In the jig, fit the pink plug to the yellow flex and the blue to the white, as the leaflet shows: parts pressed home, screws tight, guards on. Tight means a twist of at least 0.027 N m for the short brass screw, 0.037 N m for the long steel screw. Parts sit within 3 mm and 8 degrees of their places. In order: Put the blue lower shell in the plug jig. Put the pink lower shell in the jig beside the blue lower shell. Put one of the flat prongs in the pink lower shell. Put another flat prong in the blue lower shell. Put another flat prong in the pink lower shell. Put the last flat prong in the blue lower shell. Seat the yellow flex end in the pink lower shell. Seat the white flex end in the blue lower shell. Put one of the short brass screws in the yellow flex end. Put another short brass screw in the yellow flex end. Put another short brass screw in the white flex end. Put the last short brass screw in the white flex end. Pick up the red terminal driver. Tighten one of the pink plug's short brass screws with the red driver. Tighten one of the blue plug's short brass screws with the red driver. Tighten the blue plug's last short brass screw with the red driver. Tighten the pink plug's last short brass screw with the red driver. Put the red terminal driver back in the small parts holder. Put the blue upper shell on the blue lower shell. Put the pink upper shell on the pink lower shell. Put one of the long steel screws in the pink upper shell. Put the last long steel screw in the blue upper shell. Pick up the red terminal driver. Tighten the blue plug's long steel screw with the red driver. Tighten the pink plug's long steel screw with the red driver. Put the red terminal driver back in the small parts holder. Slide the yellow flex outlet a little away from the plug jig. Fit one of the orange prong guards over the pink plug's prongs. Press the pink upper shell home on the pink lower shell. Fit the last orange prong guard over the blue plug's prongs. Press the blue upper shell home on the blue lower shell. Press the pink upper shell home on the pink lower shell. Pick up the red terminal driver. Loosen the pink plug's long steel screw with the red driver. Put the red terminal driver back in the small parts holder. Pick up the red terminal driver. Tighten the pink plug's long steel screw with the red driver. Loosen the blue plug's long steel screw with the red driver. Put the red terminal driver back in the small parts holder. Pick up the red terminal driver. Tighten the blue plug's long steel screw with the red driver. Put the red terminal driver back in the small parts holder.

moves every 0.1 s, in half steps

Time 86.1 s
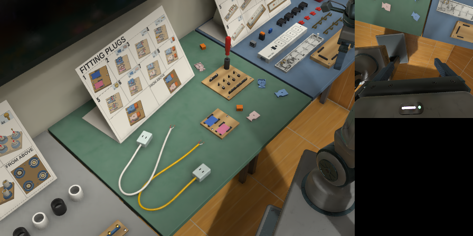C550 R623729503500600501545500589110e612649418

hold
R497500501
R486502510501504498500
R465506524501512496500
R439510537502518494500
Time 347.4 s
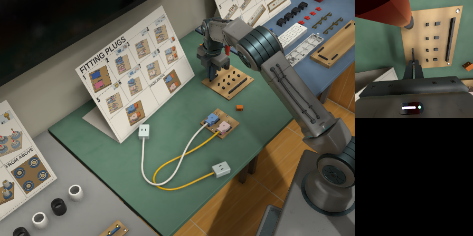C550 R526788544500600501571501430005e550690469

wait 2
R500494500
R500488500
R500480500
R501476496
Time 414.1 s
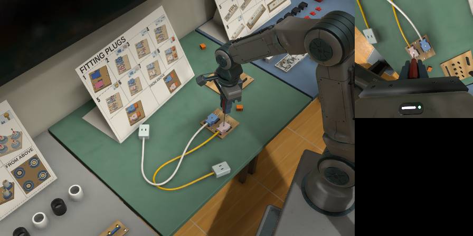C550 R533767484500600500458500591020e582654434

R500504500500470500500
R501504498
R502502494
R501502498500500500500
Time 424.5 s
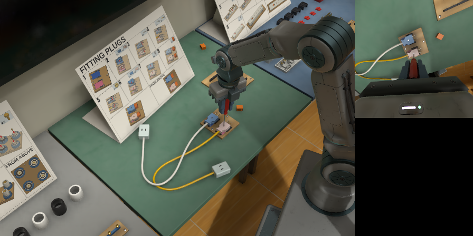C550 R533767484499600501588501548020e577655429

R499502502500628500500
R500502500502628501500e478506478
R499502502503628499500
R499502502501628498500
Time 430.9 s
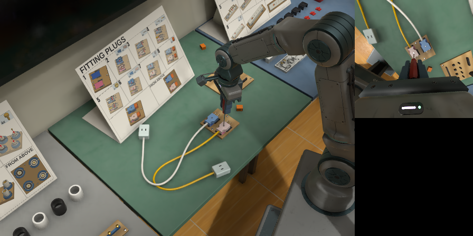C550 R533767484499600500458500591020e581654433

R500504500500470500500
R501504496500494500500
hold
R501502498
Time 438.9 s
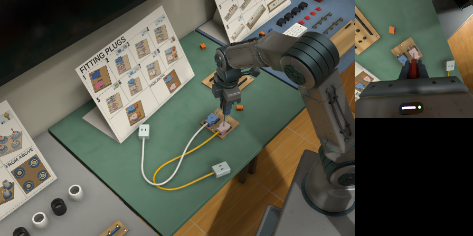C550 R533768484500600501531501405021e567658421

R500500500500488500500
R500500500500480500500
R500494500500484500500
R501486504
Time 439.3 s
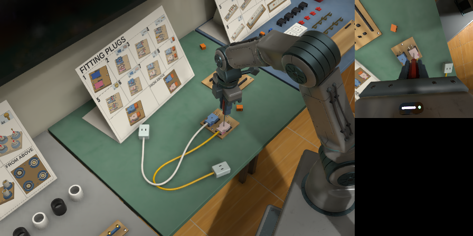C550 R533767484500600501539501408020e568657421

R503480524500496500500
R505480548
R507482580500498500500
R509484600500498500500
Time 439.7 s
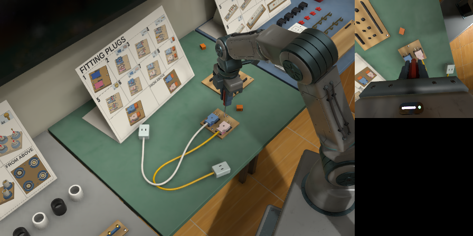C550 R534763493500600501541501409020e566658425

R512486611500496500500
R513488614
R511488613
R511488613502498501500
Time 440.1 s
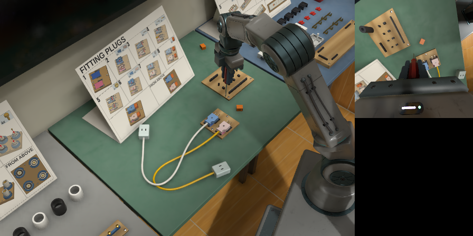C550 R537761513500600501543501410020e559665439

R512488611502496501500
R512488611500496500500
R511488613
R511490613500498500500
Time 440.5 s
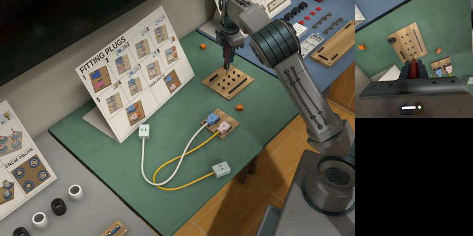C550 R539758539501600501545500411020e555675456

R513492607502496501500
R510494596
R508498572
R503504547
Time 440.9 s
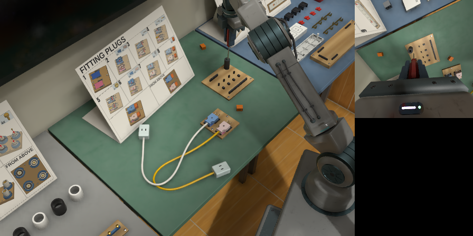C550 R542757559501600501547500412020e557686472

R501504522
hold
hold
R500498500
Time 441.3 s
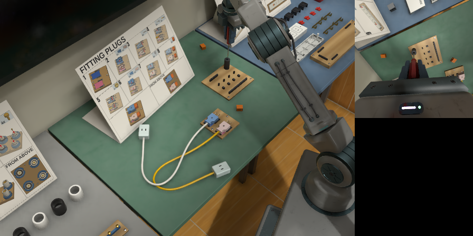C550 R542757561501600502547501412020e557688474

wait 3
R500500500500498500500
hold
hold
R500504500
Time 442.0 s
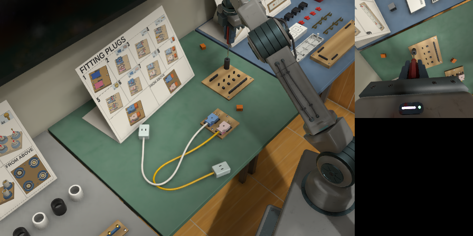C550 R542757561501600502548501412020e557688475

R501510498498500499500
R499514497
R500512500
R500506500
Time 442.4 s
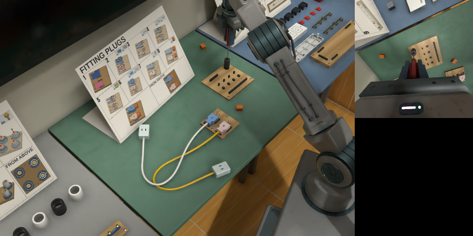C550 R542759561501600501548500412020e557689475

hold
hold
R500512500
R500526500
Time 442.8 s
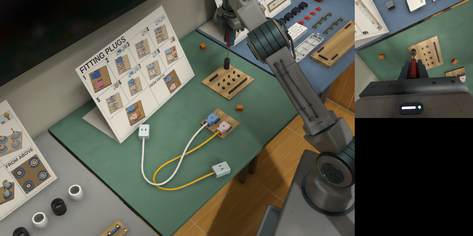C550 R542761561501600501548500412020e557690475

R500542500
R500546500e487516502
R500542500e487516502
R500530500500500500516
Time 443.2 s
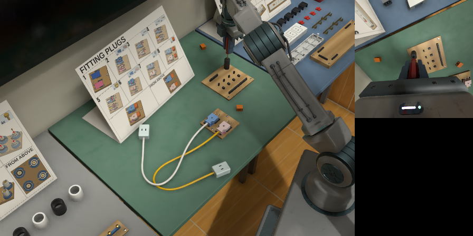C550 R542770561501600501548500412020e555692476

R500514500
hold
hold
R500500500
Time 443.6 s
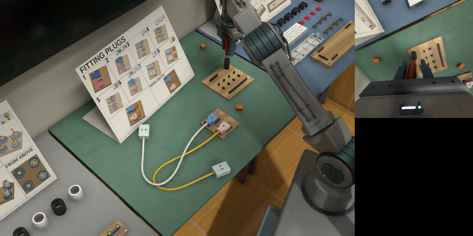C550 R542771561501600501548500412036e554693476

hold
hold
R500490500
R500476500
R500454500
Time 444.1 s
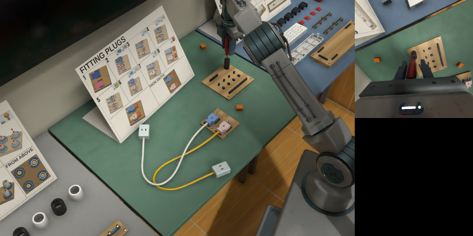C550 R542769561501600501548500412036e555692476

R500434500
R501420498
R501418498
R499428491
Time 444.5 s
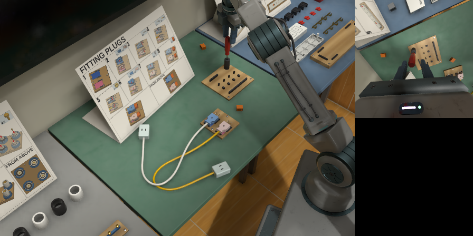C550 R542754561501600501548500412036e557688475

R499440477500502500516
R493452445
R490462415
R488476395
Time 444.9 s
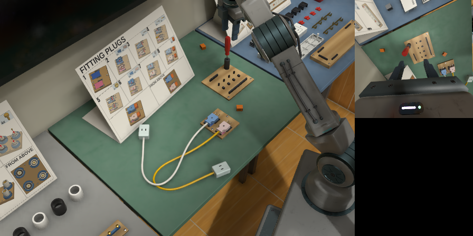C550 R541744551500600501547501412052e558679465

R488490389500502500500e504436400
R489498387e509444402
R487498386498502499500
R489498387498502499500
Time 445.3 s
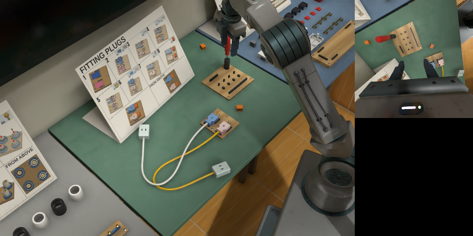C550 R538743528500600501546501411052e560666444

R488498389
R486500388500502500500
R486500388
R489500387500502500500
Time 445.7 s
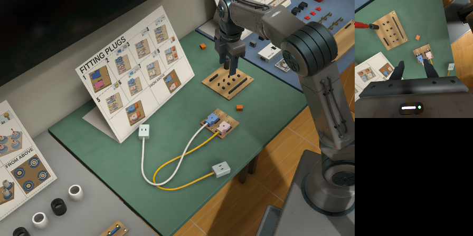C550 R535743505500600501544501410052e570657428

R489498387498502499500
R489498387498502499500
R488500389
R488500389500502500500
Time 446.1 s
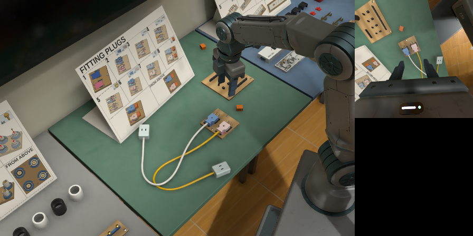C550 R533743482500600501543501410052e586651420

R486498388
R487500386498502499500
R488504389498502499500
R490526398
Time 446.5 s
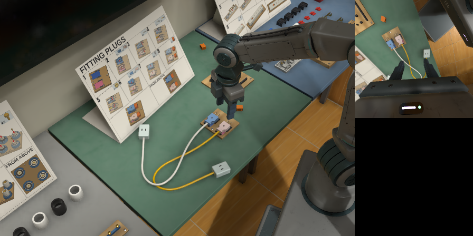C550 R530743459500600500542501409052e600649420

R490552410500502500500
R492580430
R494596449
R498606468497500501500
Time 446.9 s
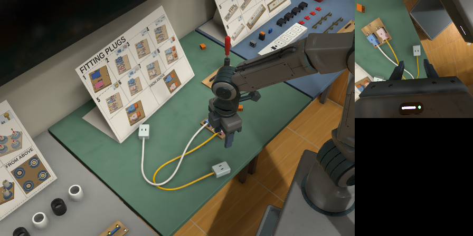C550 R528758444500600501541501409052e595649417

R498610480
R499606489e403524464
R498598493e404528471
R499576496
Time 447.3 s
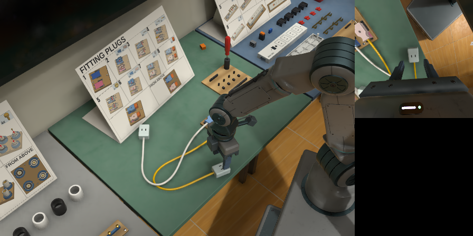C550 R527780440500600500541500409052e576654410

R502552501
R500524500
R500508500
hold
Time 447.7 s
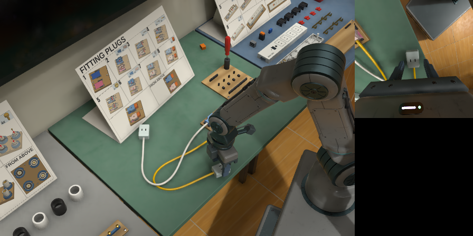C550 R527787440499600500541500409052e569657410

hold
hold
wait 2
R501512503500502500500
R503522505500504500500
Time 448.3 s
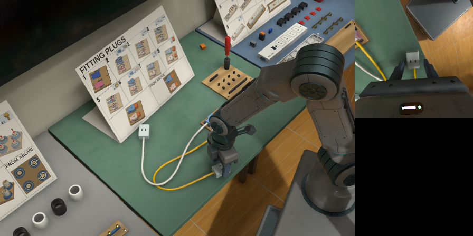C550 R527787441499600500541501409052e568657410

R503530505500504500500
R501526503
R501518503
hold
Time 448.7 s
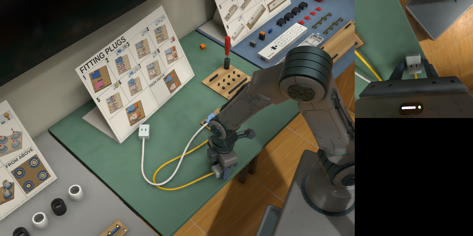C550 R527793441499600500539501408052e564659411

hold
R500500500500500500496
R500500500
R500500500500500500496
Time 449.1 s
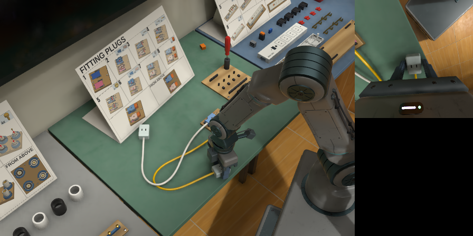C550 R528793441499600500539500408047e563659411

R500498500500500500496
R500500500500500500496
R500500500500500500496
R500500500500500500496
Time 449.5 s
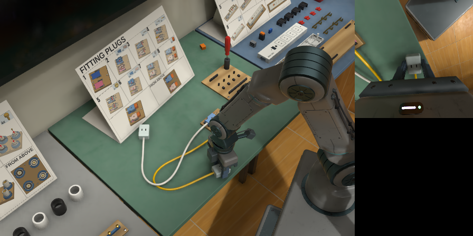C550 R528793441499600500539500408039e563659411

R500500500500500500496
R500500500500500500496
R500500500500500500496
hold
R500500500500500500496
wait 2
R492498497500496500500
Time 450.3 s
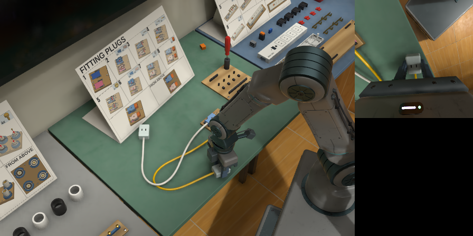C550 R527793441499600500539500408035e563659411

R483496494500492500500
R477498492500490500500
R480500491500490500500
R479500493500490500500
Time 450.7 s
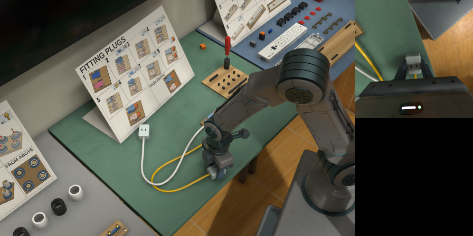C550 R523792440499600500546501411035e562660410

R477498492500490500500
R477500492500490500500
R482502492500492500500
R491504495
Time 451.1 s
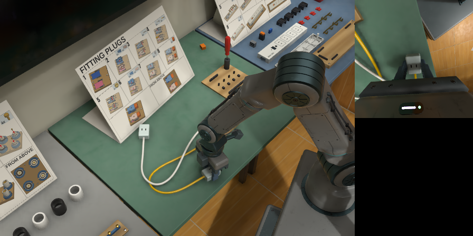C550 R519793438500600500551501414035e560661409

hold
hold
R499500502500500500514
R499500502500500500513
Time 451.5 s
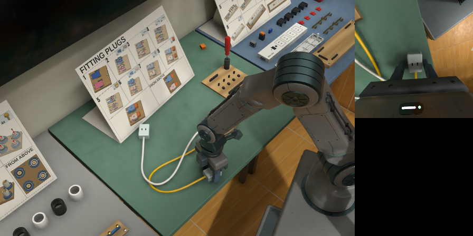C550 R519793438499600500551501414049e560661410

hold
hold
R500498500
R500490500
R500480500
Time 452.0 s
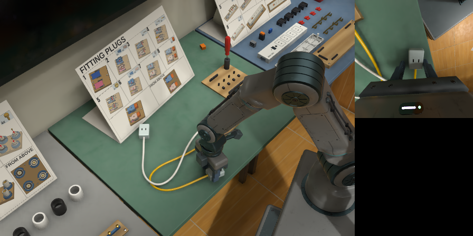C550 R519792438500600500551500414048e560661409

R500470500
R501464503500498500500
R508460515500492500500
R514460534500486500496
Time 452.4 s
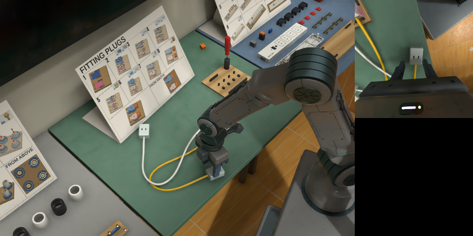C550 R519785439499600500553501415048e566658409

R527468566500474500500
R538480590500464500496
R545492607500458500500
R544498609500456500496
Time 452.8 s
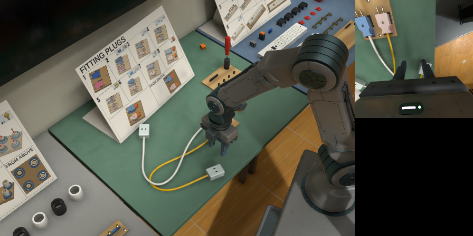C550 R527780456499600500571501429040e571656418

R546500610501454498500
R546500610501454498500
R546500610500456500500
R544500609502456501500
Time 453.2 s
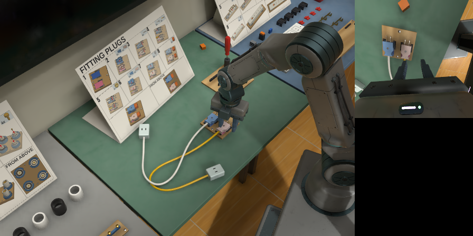C550 R536780479499600500589500455036e570657429

R544502609502454501500
R544502609500454500500
R542510602500458500500
R538518590502464501500
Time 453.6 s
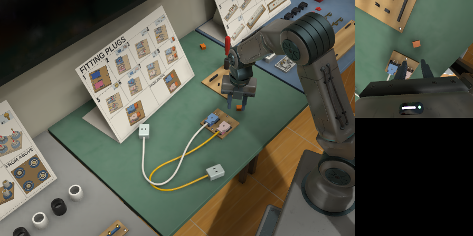C550 R546781501499600500599501485036e570661443

R526526561503474499500
R514528534501486498500
R504520512
hold
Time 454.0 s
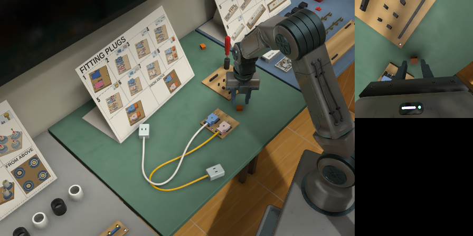C550 R550786509500600500600500498036e568664451

hold
hold
hold
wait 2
R500514500
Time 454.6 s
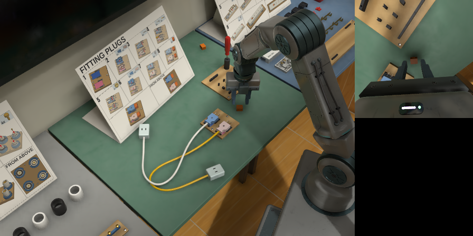C550 R550786509500600501600500498036e568664451

R500528500
R500532500
R500522500
R501512498
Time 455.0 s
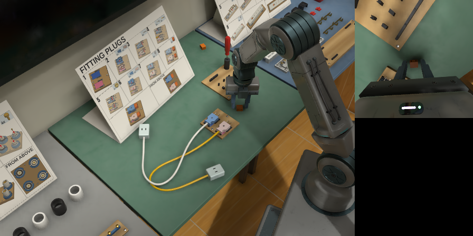C550 R550792509500600501600500498036e566667453

R500506500
R500504500
hold
hold
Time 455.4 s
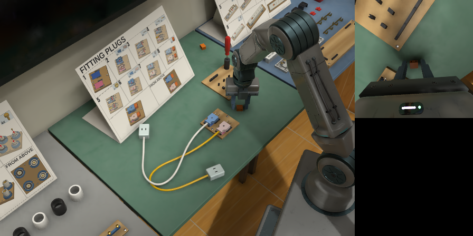C550 R550792509500600501600500498036e566667454

R500500500499500502464
hold
hold
hold
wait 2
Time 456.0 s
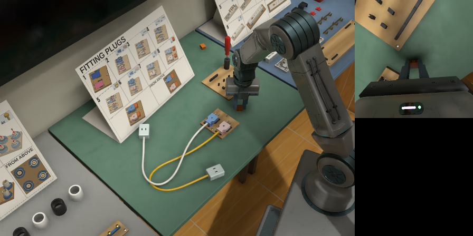C550 R550792509499600500600501498021e566667454

R500492500
R500482500501502498500
R497464495500508500500
R494452485500520500500
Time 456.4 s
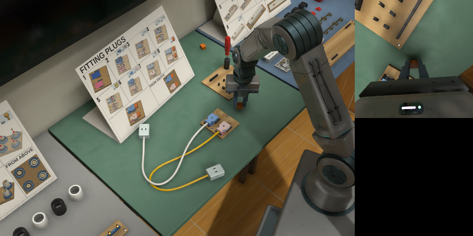C550 R549787509499600500600501494021e567665452

R487454464500552500500
R478468444500580500500
R475494437500590500500
R477516442498582499500
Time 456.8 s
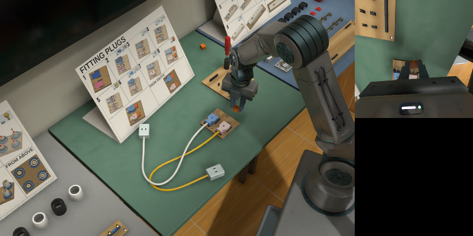C550 R546782500499600501587501450021e567661441

R485534463498554499500
R491540482500526500500
R494532492
R492516491
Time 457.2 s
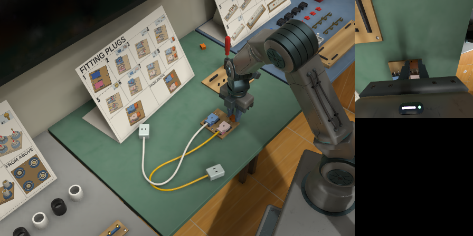C550 R543790494500600501571501430021e562664440

hold
R499502497
hold
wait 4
R499500497
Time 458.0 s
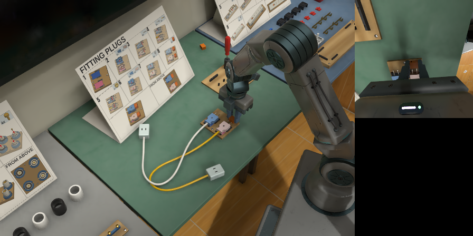C550 R542790494499600501571501430021e561664440

R495500496
R495500496
R495500496
R497500495
